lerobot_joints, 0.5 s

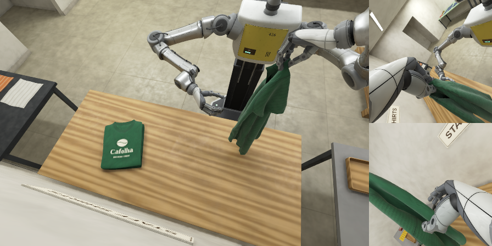R joints 34 75 -38 133 88 -9 77, 549 -130 457, -15 98 -13, 99 15 0, 59, tips 13 14 134, 25 89 136, 7 88 135, -12 89 131. L joints 100 40 -21 79 121 -102 -36, 559 44 763, 17 -24 -96, 45 88 -14, 0, tips 18 -44 134, 27 -55 136, 6 -54 136, -11 -51 132. Torso joints 842. Base. Camera 1064 -110 1220, -42 -19 -89, -30 95 -6
{"right_j1.pos": 33.6, "right_j2.pos": 75.1, "right_j3.pos": -37.6, "right_j4.pos": 132.8, "right_j5.pos": 87.9, "right_j6.pos": -8.8, "right_j7.pos": 76.8, "right_grip.pos": 57, "right_thumb_x.pos": 12.5, "right_thumb_y.pos": 13.6, "right_thumb_z.pos": 134.1, "right_index_x.pos": 24.5, "right_index_y.pos": 88.6, "right_index_z.pos": 135.5, "right_middle_x.pos": 6.6, "right_middle_y.pos": 88.2, "right_middle_z.pos": 135.3, "right_ring_x.pos": -11.6, "right_ring_y.pos": 88.9, "right_ring_z.pos": 131.1, "left_j1.pos": 99.6, "left_j2.pos": 40.4, "left_j3.pos": -21.4, "left_j4.pos": 78.8, "left_j5.pos": 121.3, "left_j6.pos": -102.5, "left_j7.pos": -35.7, "left_grip.pos": 0, "left_thumb_x.pos": 17.5, "left_thumb_y.pos": -44.4, "left_thumb_z.pos": 134.3, "left_index_x.pos": 27.5, "left_index_y.pos": -54.6, "left_index_z.pos": 135.9, "left_middle_x.pos": 6.4, "left_middle_y.pos": -53.5, "left_middle_z.pos": 136.3, "left_ring_x.pos": -11.0, "left_ring_y.pos": -51.1, "left_ring_z.pos": 131.6, "t1.pos": 842.2, "forward.pos": 0.0, "left.pos": 0.0, "turn_left.pos": 0.0}

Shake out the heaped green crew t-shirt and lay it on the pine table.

{"right_j1.pos": 29.5, "right_j2.pos": 61.2, "right_j3.pos": -34.6, "right_j4.pos": 136.8, "right_j5.pos": 63.5, "right_j6.pos": -18.9, "right_j7.pos": 93.7, "right_grip.pos": 57, "right_thumb_x.pos": 12.6, "right_thumb_y.pos": 13.6, "right_thumb_z.pos": 134.1, "right_index_x.pos": 24.5, "right_index_y.pos": 88.6, "right_index_z.pos": 135.5, "right_middle_x.pos": 6.6, "right_middle_y.pos": 88.2, "right_middle_z.pos": 135.4, "right_ring_x.pos": -11.6, "right_ring_y.pos": 88.9, "right_ring_z.pos": 131.0, "left_j1.pos": 99.7, "left_j2.pos": 40.4, "left_j3.pos": -21.4, "left_j4.pos": 78.6, "left_j5.pos": 121.3, "left_j6.pos": -102.6, "left_j7.pos": -35.7, "left_grip.pos": 0, "left_thumb_x.pos": 23.5, "left_thumb_y.pos": -86.2, "left_thumb_z.pos": 110.4, "left_index_x.pos": 17.9, "left_index_y.pos": -29.2, "left_index_z.pos": 122.8, "left_middle_x.pos": 4.8, "left_middle_y.pos": -39.8, "left_middle_z.pos": 128.0, "left_ring_x.pos": -11.0, "left_ring_y.pos": -51.8, "left_ring_z.pos": 131.5, "t1.pos": 841.7, "forward.pos": 0.0, "left.pos": 0.0, "turn_left.pos": 0.0}
